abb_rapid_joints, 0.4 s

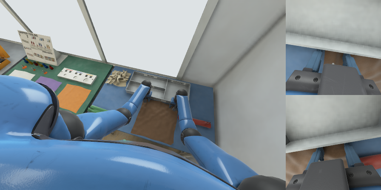R joints -11 22 59 0 -81 11, 554 -127 20, 0 0 -100, 0 -100 0, 54. L joints -10 23 59 0 -81 10, 557 133 23, 0 0 -100, 0 -100 0, 54. Torso joints 806. Base. Camera 96 20 896, 49 15 -86, 29 -96 0
T_ROB_R: MoveAbsJ [-10.7,22.4,58.8,0.0,-80.9,10.8], vmax, fine, tool0;
T_ROB_R: g_MoveTo 54.0;
T_ROB_L: MoveAbsJ [-9.8,22.8,58.8,0.0,-81.4,9.8], vmax, fine, tool0;
T_ROB_L: g_MoveTo 53.8;
Set_torso [806.0];
Set_base [0.0,0.0,0.0];

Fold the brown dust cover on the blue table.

T_ROB_R: MoveAbsJ [-10.6,21.5,64.1,0.0,-85.4,10.8], vmax, fine, tool0;
T_ROB_L: MoveAbsJ [-9.7,21.9,64.0,0.0,-85.8,9.8], vmax, fine, tool0;
Set_base [0.1,-0.1,0.0];
